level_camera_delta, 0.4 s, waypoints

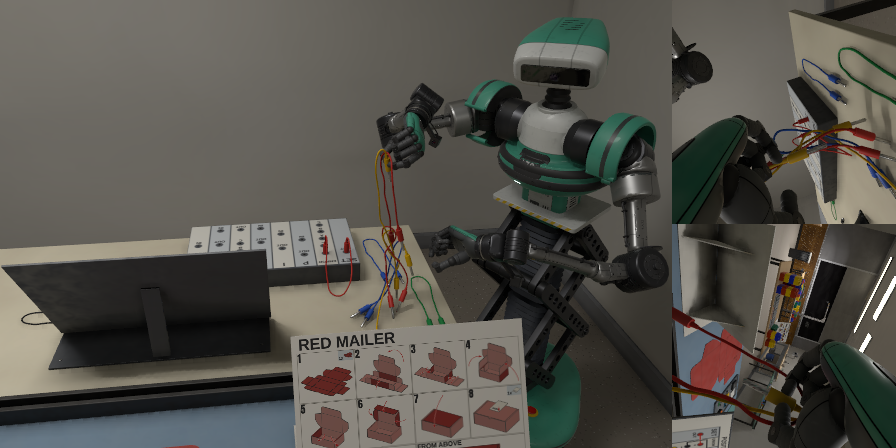R 108 503 1201, -81 44 -37, 41 -1 -91, 1, tips 18 35 106, 18 57 108, 6 45 63, -11 42 56, -22 42 51. L 226 752 1198, -90 44 -2, 2 0 -100, 18, tips 17 -24 107, 17 -70 108, 6 -44 74, -10 -40 66, -21 -39 59. Base. Camera 924, 0 48 88, 100 0 0

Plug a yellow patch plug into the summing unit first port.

R482520494500501499499t502518489i503483488m500500500r500500500l500500500 L500501500500500500499t500500500i500500500m500500499r500499499l500500500 B500500500
